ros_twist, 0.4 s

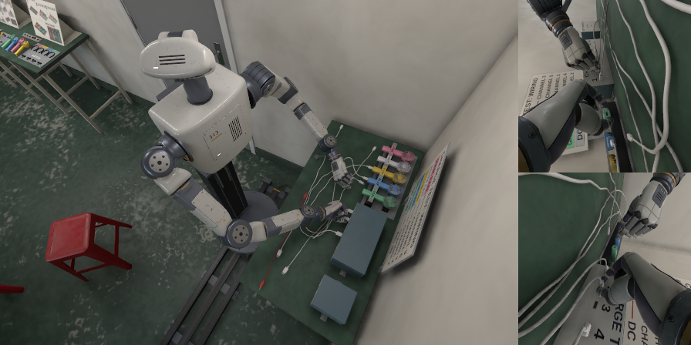R 547 197 50, 78 24 -58, -28 96 2, 2, tips 15 35 124, 16 59 125, 6 45 62, -10 43 56, -22 41 51. L 471 356 52, 78 25 -57, -39 91 -13, 11, tips 14 -29 124, 17 -65 126, 6 -44 74, -10 -40 66, -21 -39 59. Base. Camera 647 -280 1214, -41 30 -86, 73 68 -11

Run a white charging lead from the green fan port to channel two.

right_twist: {linear: {x: 0.000, y: 0.000, z: 0.000}, angular: {x: 0.00, y: 0.00, z: 0.00}}
right_gripper: {position: 0.000}
right_thumb: {thumb_x: 0.000, thumb_y: 0.000, thumb_z: 0.000}
right_index: {index_x: 0.000, index_y: 0.000, index_z: 0.000}
right_middle: {middle_x: 0.000, middle_y: 0.000, middle_z: 0.000}
right_ring: {ring_x: 0.000, ring_y: 0.000, ring_z: 0.000}
right_little: {little_x: 0.000, little_y: 0.000, little_z: 0.000}
left_twist: {linear: {x: -0.025, y: 0.015, z: -0.007}, angular: {x: 0.16, y: 0.00, z: 0.37}}
left_gripper: {position: 0.010}
left_thumb: {thumb_x: -0.001, thumb_y: -0.002, thumb_z: 0.000}
left_index: {index_x: -0.003, index_y: 0.001, index_z: 0.000}
left_middle: {middle_x: 0.000, middle_y: 0.000, middle_z: 0.000}
left_ring: {ring_x: 0.000, ring_y: 0.000, ring_z: 0.000}
left_little: {little_x: 0.000, little_y: 0.000, little_z: 0.000}
cmd_vel: {linear: {x: 0.000, y: 0.000}, angular: {z: 0.000}}
